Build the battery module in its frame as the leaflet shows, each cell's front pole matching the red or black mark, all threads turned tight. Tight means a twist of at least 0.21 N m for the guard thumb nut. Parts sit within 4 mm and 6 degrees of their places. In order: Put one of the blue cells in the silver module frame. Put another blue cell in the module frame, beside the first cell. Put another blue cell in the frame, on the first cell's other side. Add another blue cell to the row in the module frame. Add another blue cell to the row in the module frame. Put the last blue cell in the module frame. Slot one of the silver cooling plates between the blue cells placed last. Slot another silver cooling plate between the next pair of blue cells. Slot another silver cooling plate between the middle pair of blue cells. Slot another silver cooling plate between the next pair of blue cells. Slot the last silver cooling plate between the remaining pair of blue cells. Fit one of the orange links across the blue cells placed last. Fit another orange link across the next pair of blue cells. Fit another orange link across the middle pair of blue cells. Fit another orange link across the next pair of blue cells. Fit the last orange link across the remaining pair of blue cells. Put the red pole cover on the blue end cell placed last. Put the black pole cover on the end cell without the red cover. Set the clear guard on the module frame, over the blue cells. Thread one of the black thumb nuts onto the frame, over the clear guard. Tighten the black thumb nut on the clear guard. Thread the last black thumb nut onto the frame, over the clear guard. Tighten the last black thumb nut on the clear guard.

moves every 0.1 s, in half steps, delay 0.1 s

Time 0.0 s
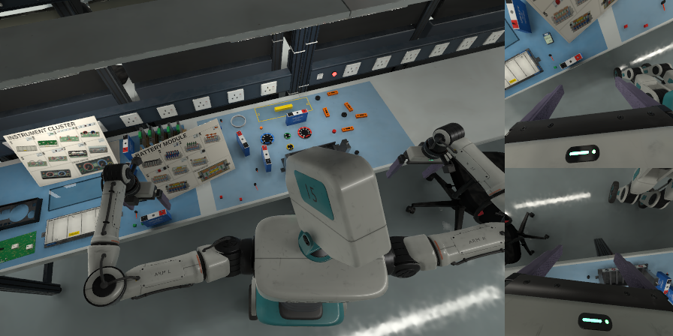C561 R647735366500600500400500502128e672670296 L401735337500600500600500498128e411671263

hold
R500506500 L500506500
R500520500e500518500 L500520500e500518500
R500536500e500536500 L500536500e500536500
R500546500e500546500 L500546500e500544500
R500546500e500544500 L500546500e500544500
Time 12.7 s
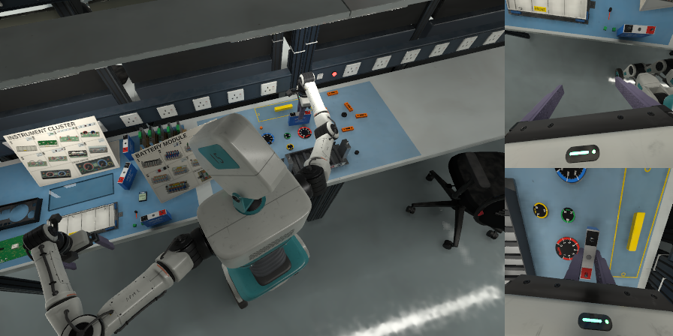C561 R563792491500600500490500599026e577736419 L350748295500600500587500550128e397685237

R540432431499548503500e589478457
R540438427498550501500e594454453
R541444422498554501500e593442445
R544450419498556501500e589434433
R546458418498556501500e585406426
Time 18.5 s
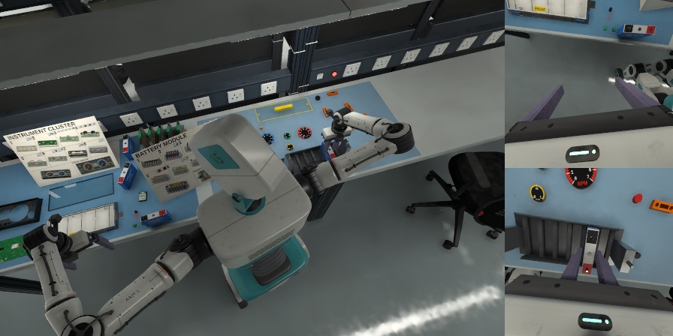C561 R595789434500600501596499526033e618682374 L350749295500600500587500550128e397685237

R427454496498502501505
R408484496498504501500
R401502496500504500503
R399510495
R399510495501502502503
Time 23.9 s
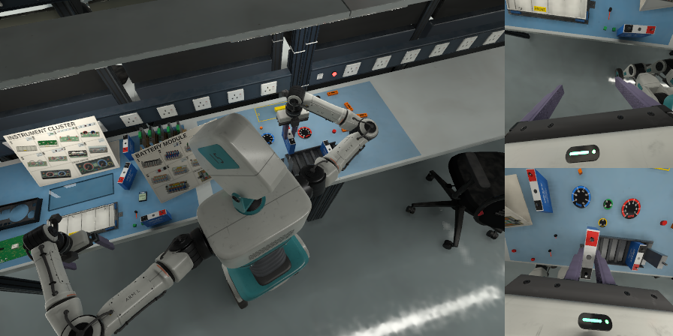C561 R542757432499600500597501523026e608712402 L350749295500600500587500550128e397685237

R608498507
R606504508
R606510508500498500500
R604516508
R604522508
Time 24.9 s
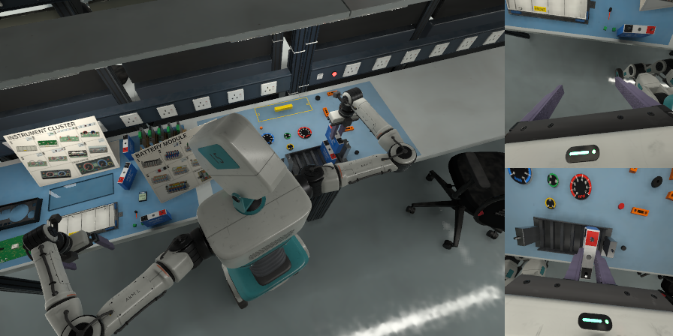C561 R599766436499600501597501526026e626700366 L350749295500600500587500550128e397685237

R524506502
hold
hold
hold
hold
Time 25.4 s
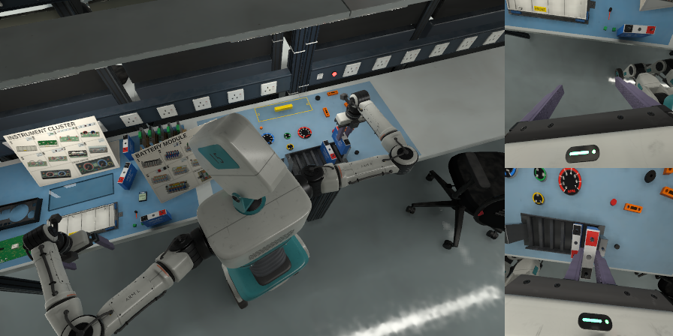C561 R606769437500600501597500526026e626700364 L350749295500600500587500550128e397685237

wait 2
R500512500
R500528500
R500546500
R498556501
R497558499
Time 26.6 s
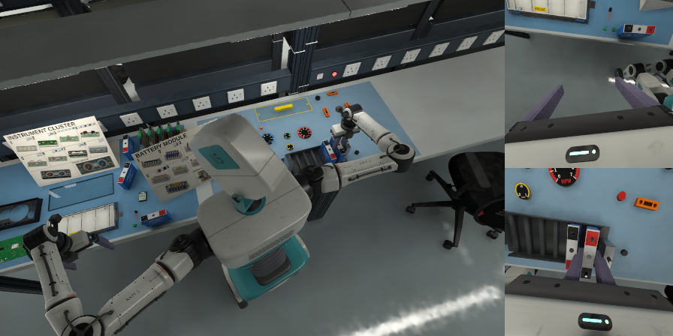C561 R606790437500600500596500526026e625701367 L350749295500600500587500550128e397685237

R499520503
R498516501
hold
hold
R500496500500500500500
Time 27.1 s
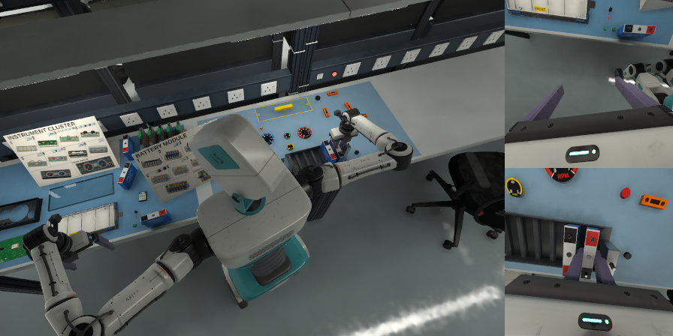C561 R606796437500600500597500526026e625702369 L350749295500600500587500550128e397685237

hold
hold
hold
R500500500500500500510
R500500500500500500507
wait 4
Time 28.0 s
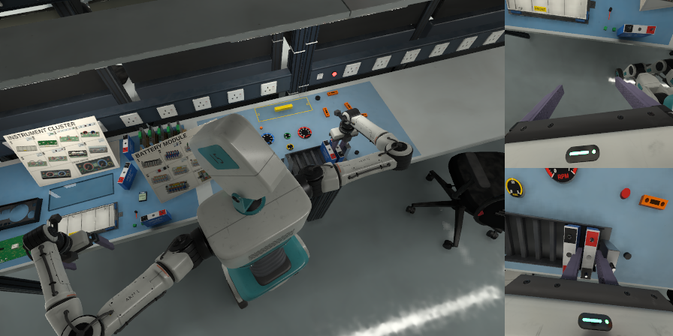C561 R606796437500600500596500526033e625702369 L350749295500600500587500550128e397685237

R498482501
R496460501
R492432501
R480416503501498502503
R448432508
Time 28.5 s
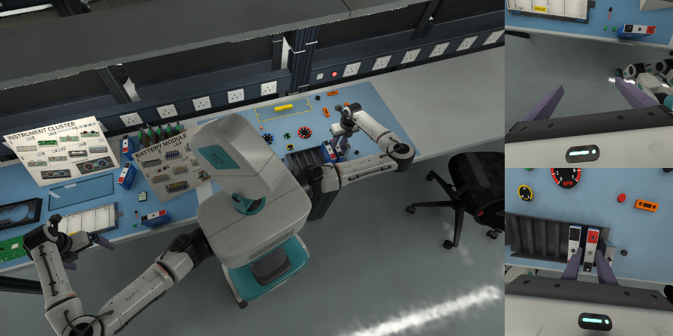C561 R604785437500600501596500526033e625701367 L350749295500600500587500550128e397685237

R415460512500496500504
R400486516
R393502516498496501506
R391508515498496501500
R391506516500496500500
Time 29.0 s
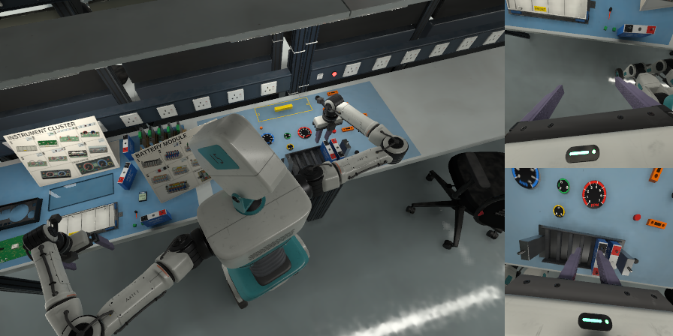C561 R580778441500600501596500530039e623703376 L350749295500600500587500550128e397685237

R393506514500496500500
R393506514500496500504
R393508516501496502500
R391506516501496502500
R393506516500496500500e436528573
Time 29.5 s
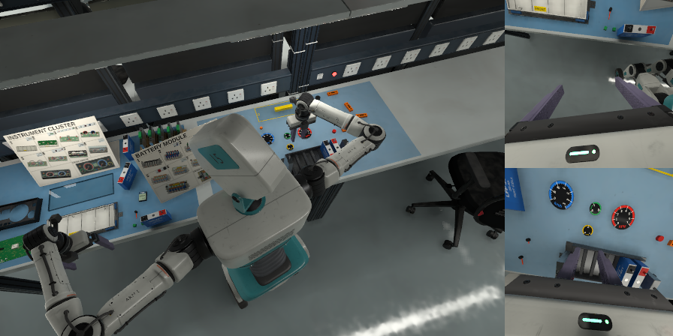C561 R551780445500600501594500533043e612713397 L350749295500600500587500550128e397685237

R391506516500496500504
R391506516501496502500
R393508514501494502500
R393506516
R393506516502496499504
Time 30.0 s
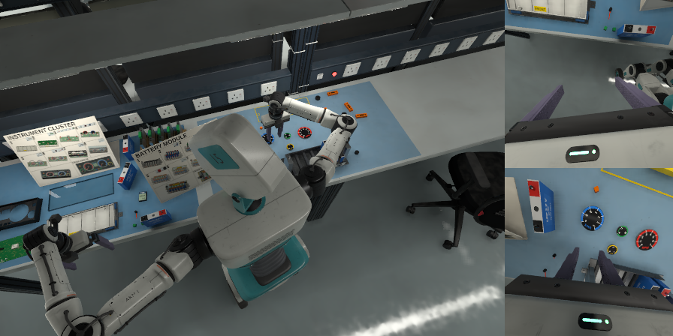C561 R521782449500600500593500537047e591721416 L350749295500600500587500550128e397685237

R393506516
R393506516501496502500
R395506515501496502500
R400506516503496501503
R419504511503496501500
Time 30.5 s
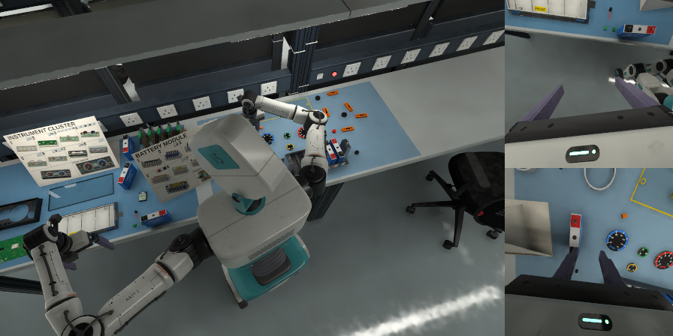C561 R492783453500600500592500540054e564725426 L350749295500600500587500550128e397685237

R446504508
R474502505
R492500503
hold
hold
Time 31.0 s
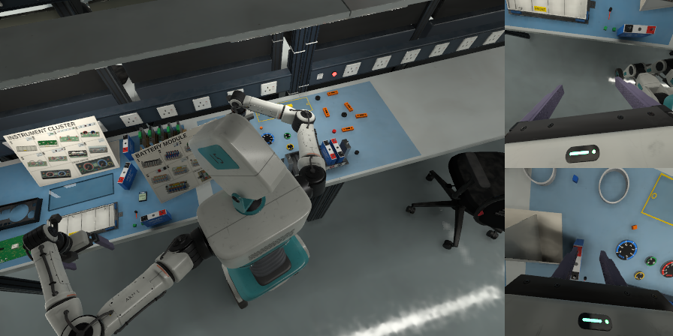C561 R482784455500600501591500541054e552725427 L350749295500600500587500550128e397685237

hold
R499500485
R497500467
R495500449
R492500439
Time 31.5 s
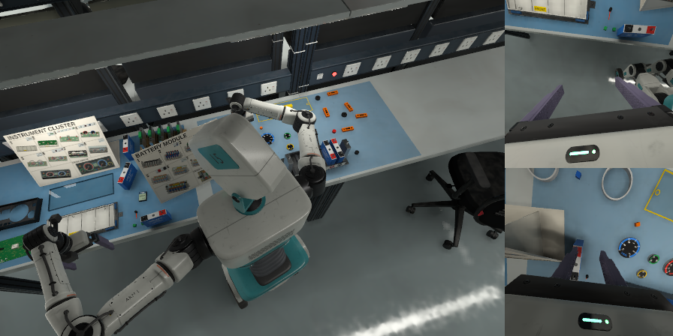C561 R481784450500600501591500541054e553725427 L350749295500600500587500550128e397685237

R494500445
R494500460
R497502480
R499502492498498501500
hold
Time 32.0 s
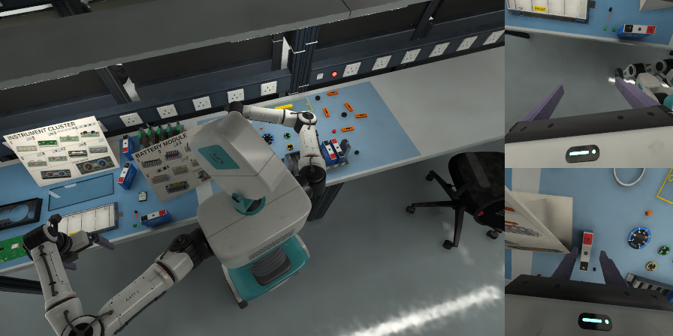C561 R480784439500600501591500541054e554727427 L350749295500600500587500550128e397685237

hold
hold
R500498494
R499498485
R498500482500498500500
R499502484
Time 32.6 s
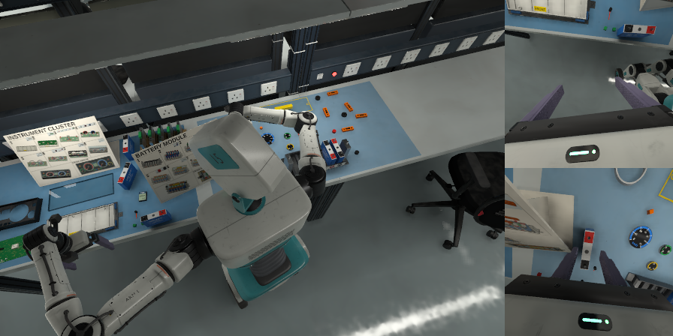C561 R480784437499600501591500542054e554727427 L350749295500600500587500550128e397685237

R501500489
R501500496
hold
hold
hold
R499516503
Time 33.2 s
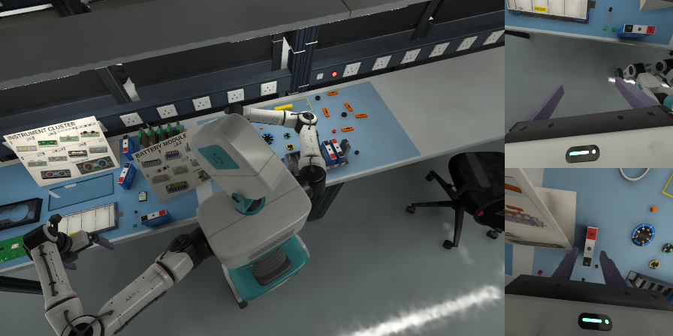C561 R480784435499600501590500543054e554727427 L350749295500600500587500550128e397685237

R499534503
R498546501
R498548501
R500544500
R502538499
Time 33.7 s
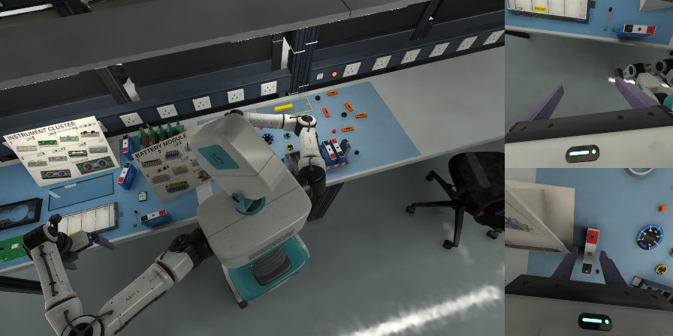C561 R480794435500600500590500543054e554731426 L350749295500600500587500550128e397685237

R501522502
hold
hold
R499500498500502500460
hold
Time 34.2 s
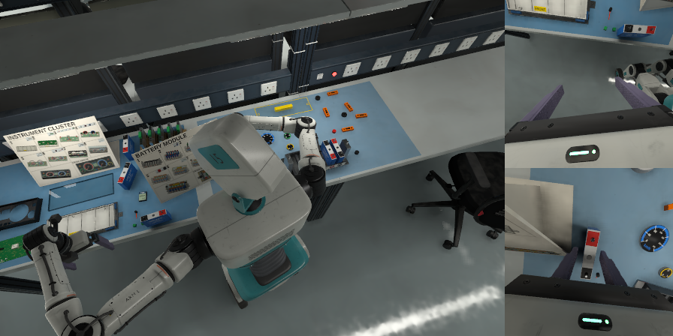C561 R480798436499600501590500543054e554733425 L350749295500600500587500550128e397685237

R500500500
hold
hold
hold
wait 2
R501480502
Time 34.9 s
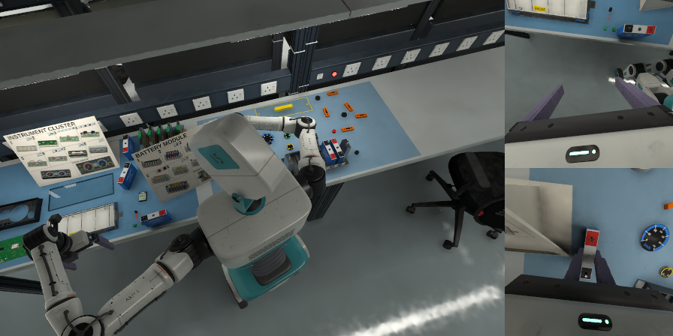C561 R480798435500600501591500542026e555733425 L350749295500600500587500550128e397685237

R506460504
R524440515
R546432524500502500500
R570446537500504500500
R585468543500504500500
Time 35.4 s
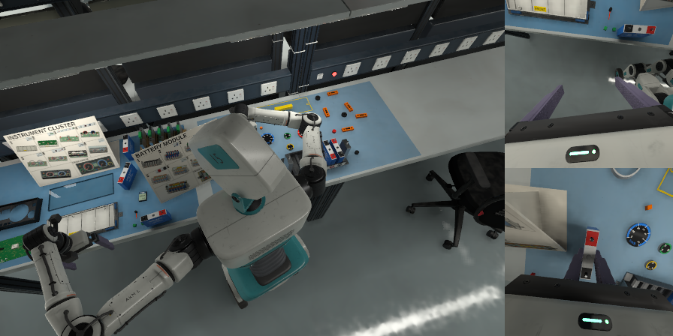C561 R487786439499600501591500541026e559728426 L350749295500600500587500550128e397685237

R592478540500504500500
R595478535500506500500
R596480528499506498500
R598480521499506498500
R599480512
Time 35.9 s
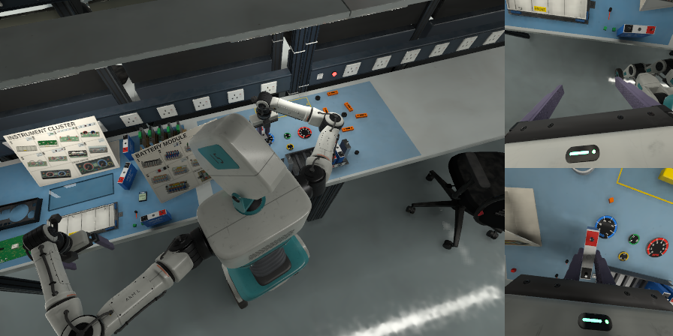C561 R513781449499600500593501537026e580724422 L350749295500600500587500550128e397685237

R601480505502504499500
R601480499500506500500
R600480491499506498500
R600480484499504498500
R600480476499504498500
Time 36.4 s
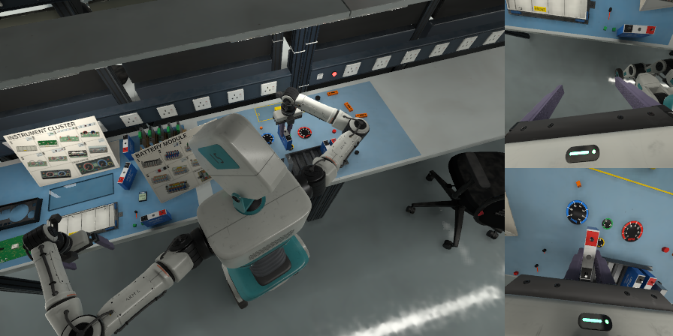C561 R540776449500600501595500533026e601718409 L350749295500600500587500550128e397685237

R598482470500504500500
R594482465500504500500
R592482460499504498500
R593482457499504498500e545468415
R591482456500504500500e537470411
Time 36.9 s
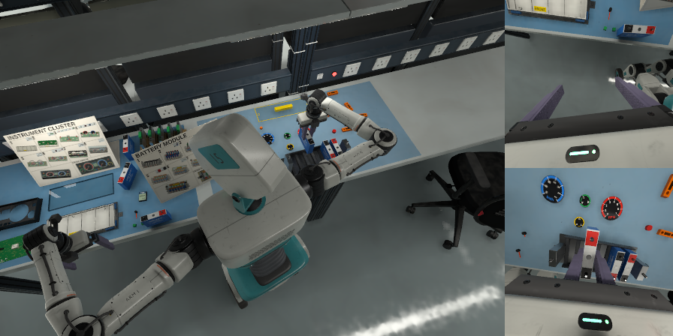C561 R566772440500600501596500529026e618708388 L350749295500600500587500550128e397685237

R582484457498504501500e530478416
R564488465499504498500e519484434
R543490477e510488456
R521494488
R507496495
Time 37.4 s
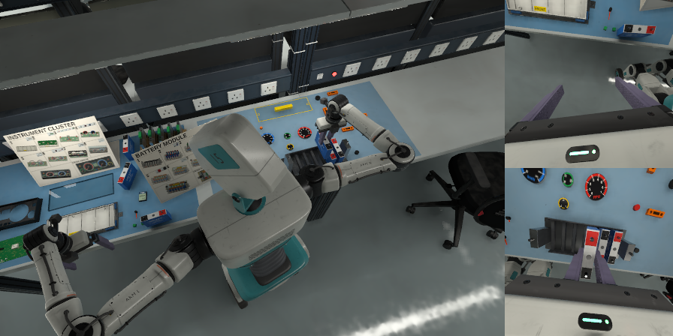C561 R584769431500600501596500527026e625702368 L350749295500600500587500550128e397685237

hold
R500496500
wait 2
R500512500
R500530500
R500546500
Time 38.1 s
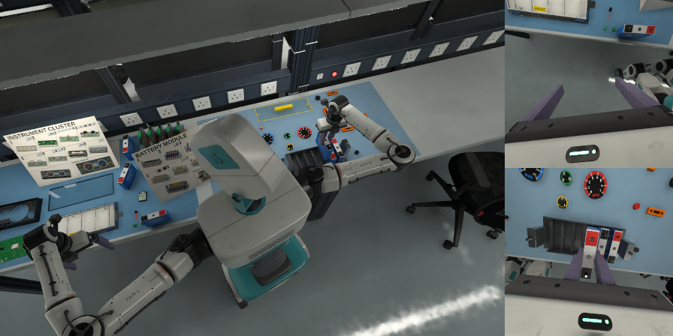C561 R584771431500600501596500527026e625702367 L350749295500600500587500550128e397685237

R501554502
R500556500
R500552500
R497546499
R497540499
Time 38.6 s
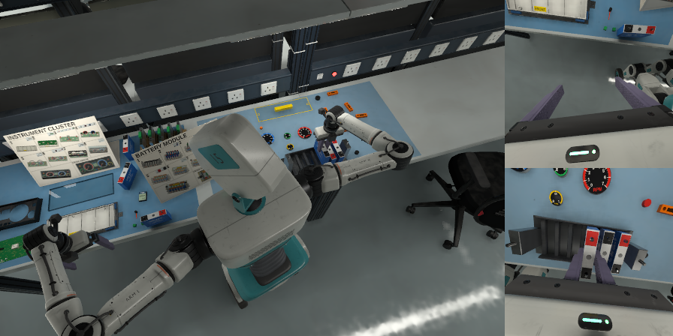C561 R584787431500600501596500527026e625702369 L350749295500600500587500550128e397685237

R500532500
R501526502
R501520502
R498516501
R498506501
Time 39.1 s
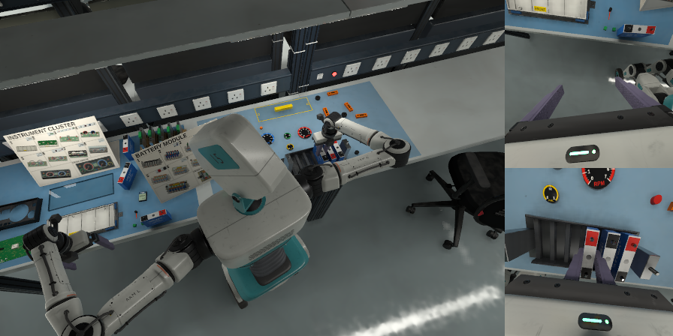C561 R585796431500600501596500527026e624702372 L350749295500600500587500550128e397685237

hold
hold
R500498500500500500500
hold
hold
hold
R500496500
hold
hold
hold
R500500500500500500510
R500500500500500500507
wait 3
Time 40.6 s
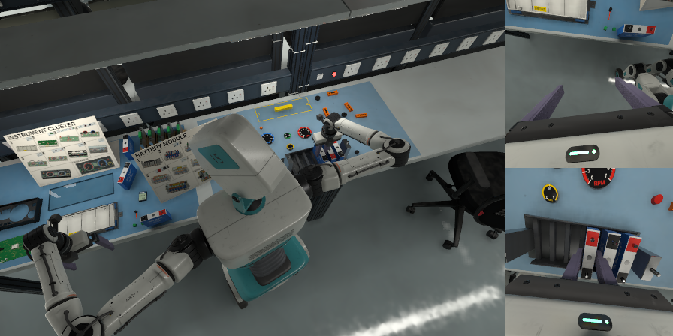C561 R584796431500600501596500526036e624702373 L350749295500600500587500550128e397685237

hold
hold
hold
R500482500 L508508512500490500496
R498460501501500502500 L518518528500480500485
R489434499 L529530547500466500500
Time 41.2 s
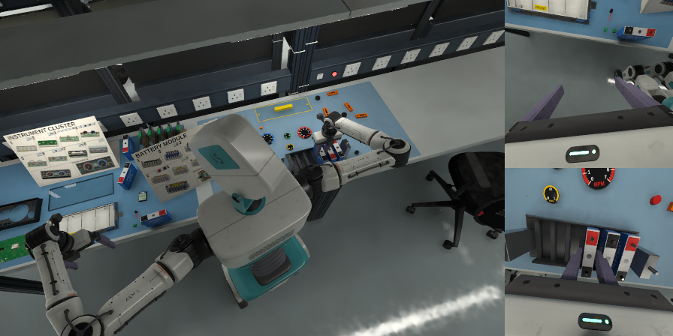C561 R584793431500600501596500526033e624702372 L351750297500600500584500554128e397685237

R475416496 L537540563500454500474
R456412494 L542546572502448499500
R437418490 L543548576502446499489
R426424488 L543548576502446499500
R420428490 L543548576502446499489
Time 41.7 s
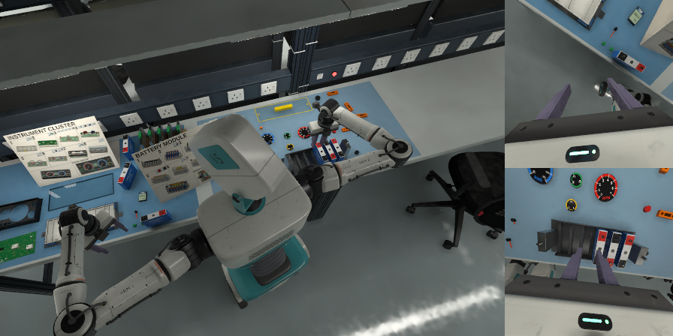C561 R573771429500600501596500526033e624702372 L362761315500600499553501585091e388689244

R420430490 L545548575502446499500
R420432488 L546548577502446499489
R418432488 L544548578502444499500
R420434490 L541546575500446500490
R436446493 L534536560500458500500
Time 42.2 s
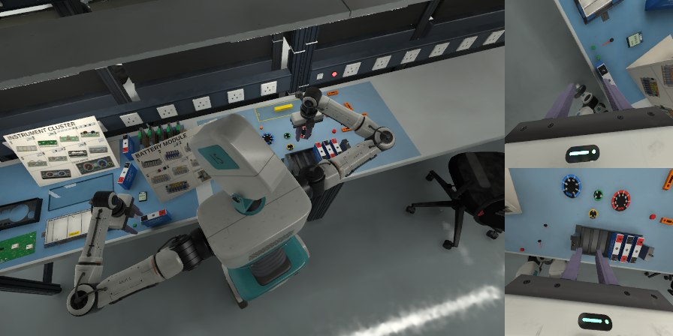C561 R552752426500600502596500527033e617708390 L374775336500600500504500600060e375715259

R453460493e455506558 L526526544502470499500
R461466492 L523522535502474499500
R462468494e471472531 L520522533500476500495e495522535
R463470496e474462524 L520522533500476500500e495516534
R465464495e474460522 L517516530500478500500e495510529
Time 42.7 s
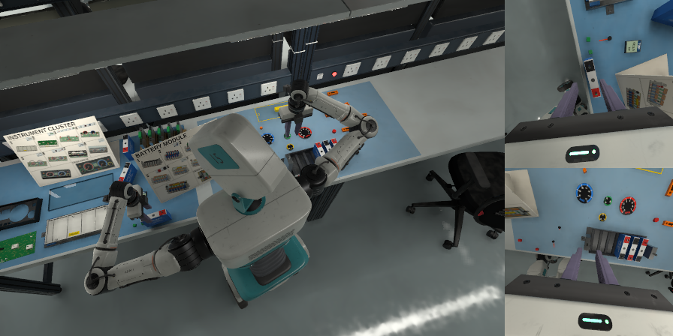C561 R540742425500600501596500527033e605710405 L381782347500600499476501597054e373733274

R477476495500500500500e482476515 L510512518502488499500e499504515
L505504507502496499500e499498504
L503500501
hold
hold
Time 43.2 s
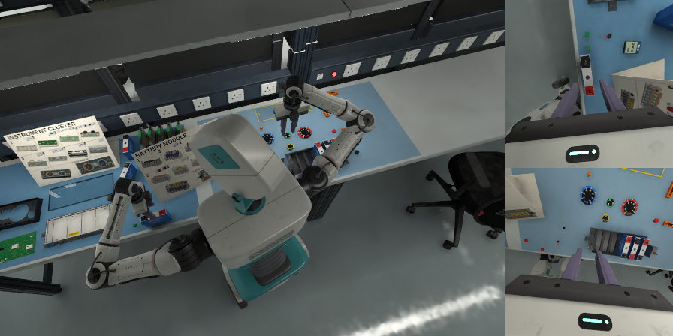C561 R536738424500600501596500526033e602704409 L383784350500600500467500595054e372734278

hold
Le497492499
Le494476496
Le492464494
Le492462496
Le494464494
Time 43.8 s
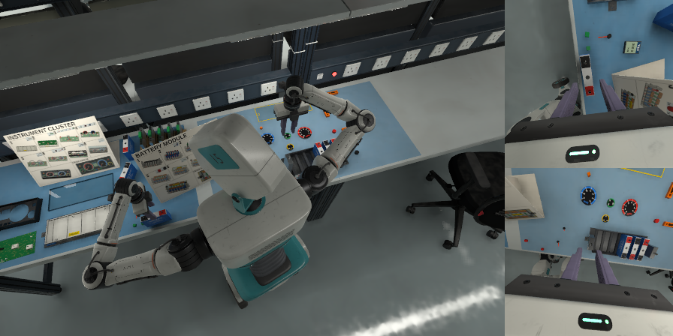C561 R536738424500600501596500526033e602704409 L383784350500600500468500595054e371729277

L500500500500500500500e494466496
Le495468498
Le496470495
Le497474499
Le497474499
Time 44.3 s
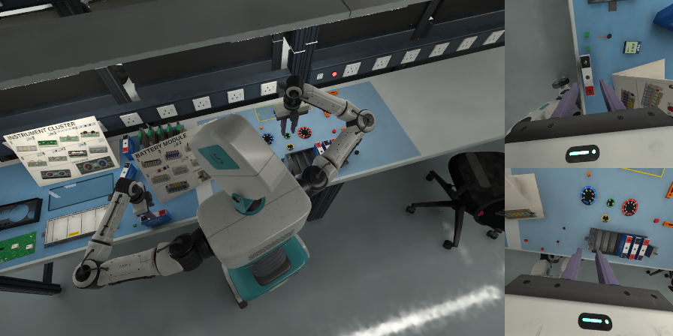C561 R536738424500600501596500526033e602704409 L383784350500600500468500595054e370720277

Le497476499
Le497474499
Le498476501
Le498480501
hold
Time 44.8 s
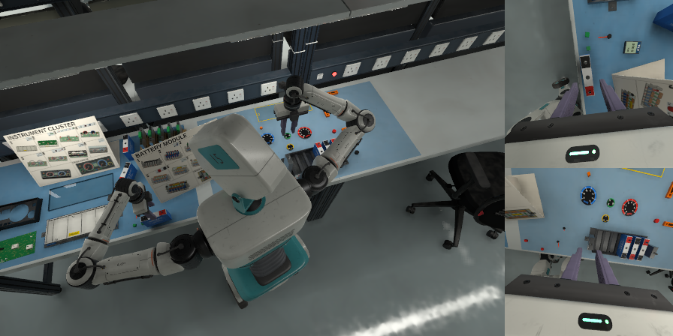C561 R536738424500600501596500526033e602704409 L383784350500600500468500595054e369714277

hold
L492508496500502500500
L485518493500506500500
L487530494
L494538496
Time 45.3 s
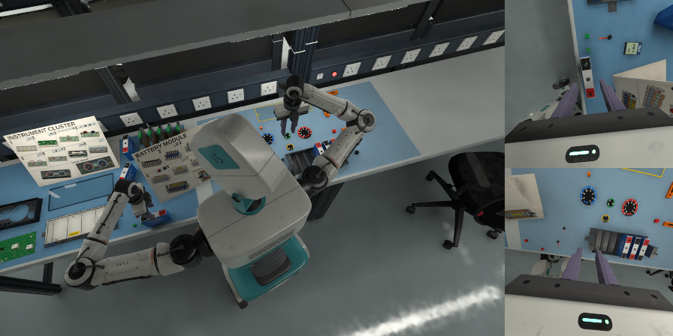C561 R536738424500600501596500526033e602704409 L381786350500600500470500595054e369713276

L497538499
L500538500
L500534500
L500528500
L500514500
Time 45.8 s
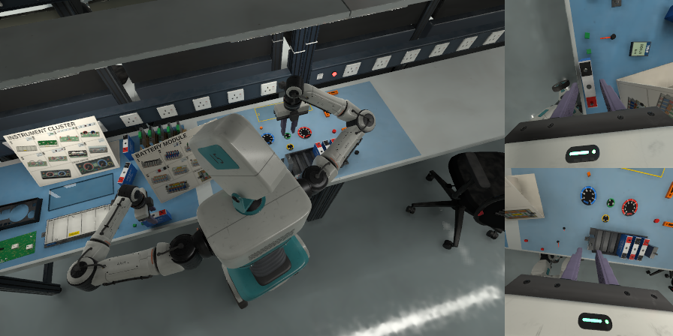C561 R536738424500600501596500526033e602704409 L380796349500600500470500595054e369715276

L500504500
hold
L500500500502502499460
hold
L500500500500500500500
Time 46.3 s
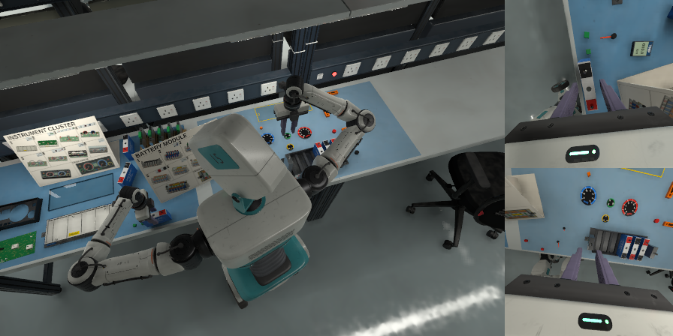C561 R536738424500600501596500526033e602704409 L380798349500600500471500596054e369716276

hold
hold
hold
hold
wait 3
L508486510
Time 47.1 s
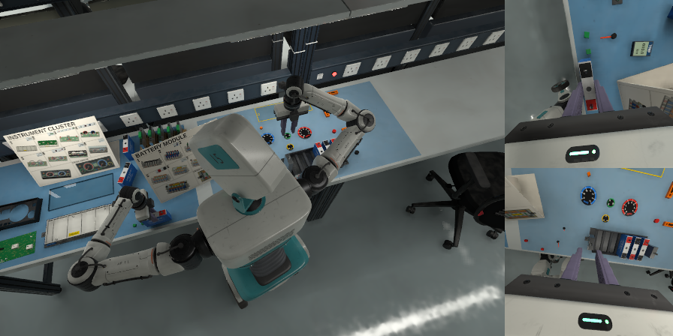C561 R536738424500600501596500526033e602704409 L380798349500600500471500596026e369716276

L516472522
L526450538e493488536
L533432548e492480551
L536422555
L538422555
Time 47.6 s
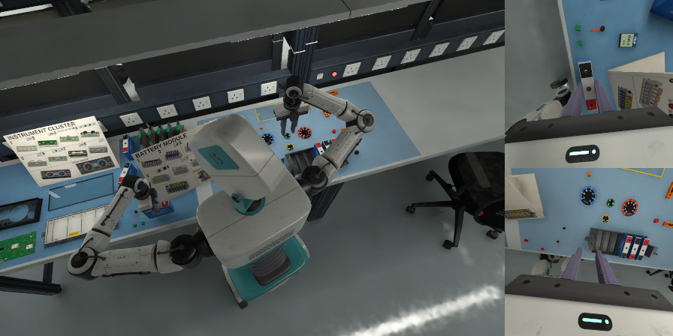C561 R536738424500600501596500526033e602704409 L386786358500600500471500596026e368713284

L541424556
L541424556
L539424556
L539424556
L539426556
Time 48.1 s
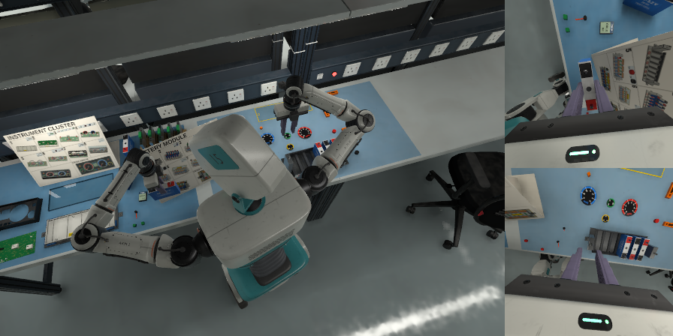C561 R536738424500600501596500526033e601704409 L397766373500600500471500596026e369707302

L539426556e521460567
L540426554e523460562
L537430551e526464557
L528446539e524472545
L519462525e515482526
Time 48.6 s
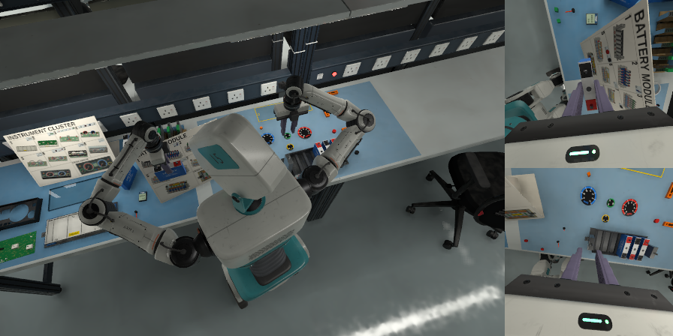C561 R536738424500600501596500526033e602704409 L407747388500600500471500596026e375698320

L509480514e508488512
hold
hold
hold
hold
B500500495
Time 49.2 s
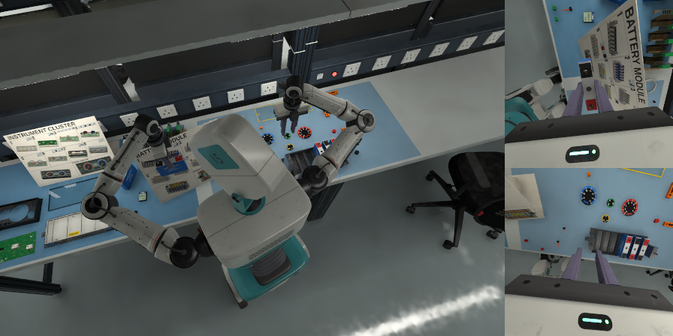C561 R536738424500600501596500526033e602704409 L409744390500600500471500596026e377695324

B500500487
B500500477
B500500468
R502500499 L503496501 B500500459
B500500451
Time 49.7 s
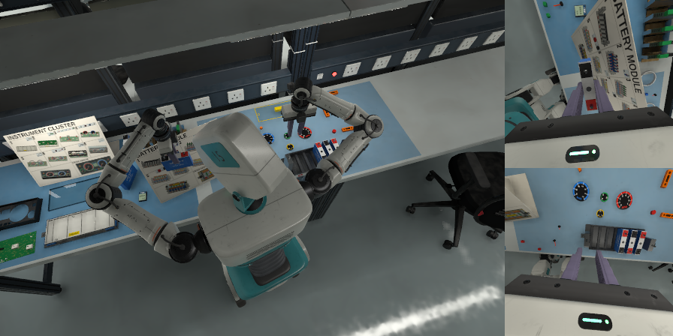C561 R545738421500600501598500519033e608704402 L415744397500600500478500598026e378695332

B500500443
R502500499 B500500437
R502500499500502500500 L502496499 B500500432
B500500427
R502500499 B499500423
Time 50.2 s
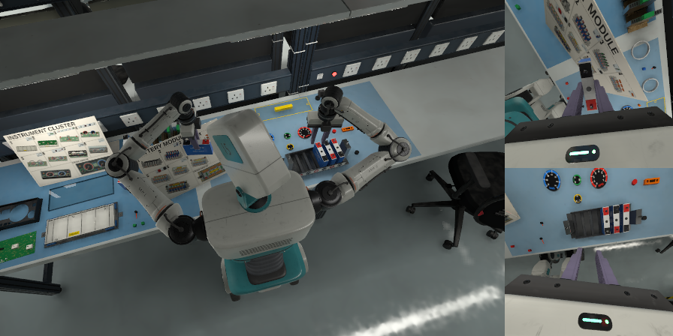C561 R570738408500600501600500495033e626704377 L438744416500600500502500600026e386695360

B499500421
R501500497 L502496499 B500500420
B500500419
B500500420
B500500423
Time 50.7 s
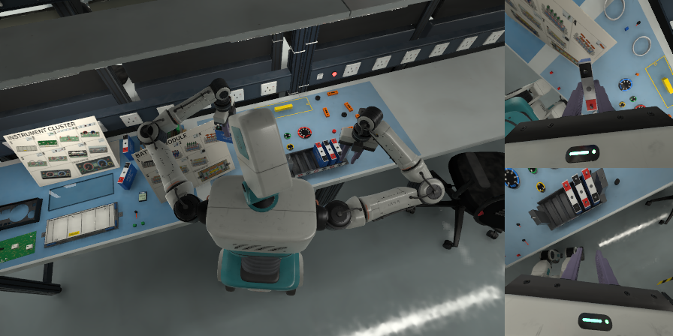C561 R596738384500600501594500465033e640704337 L473744431500600500532500595026e407695392

B500500427
B500500431
B500500436
B500500442
L497496499 B500500449
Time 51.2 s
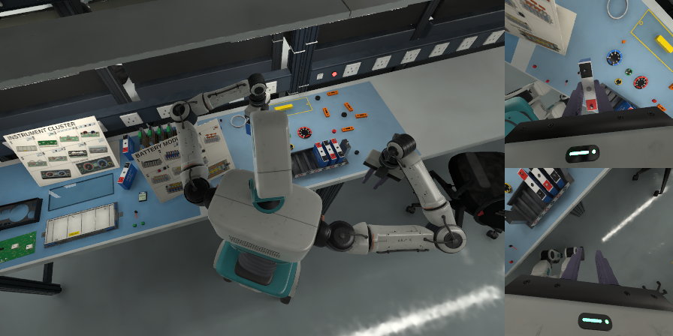C561 R613738357500600501581500441033e642704299 L506744434500600500555500583026e433695416

R498500501 B500500458
L498496501 B500500467
B500500475
R500500500 L498496501 B500500484
R501500502500498500500
